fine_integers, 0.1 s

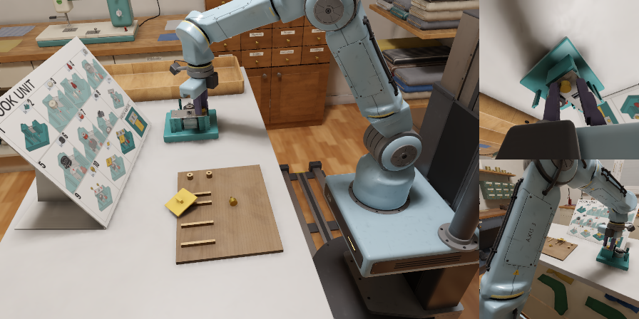R 533 -164 87, 0 0 -100, 50 86 0, 25. Camera 533 727 542, -8 -81 -59, -99 12 -3
53274,-16442,8651,-8161,-30319,-67,2477

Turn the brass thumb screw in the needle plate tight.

53244,-16639,8640,-8139,-30327,-72,2950
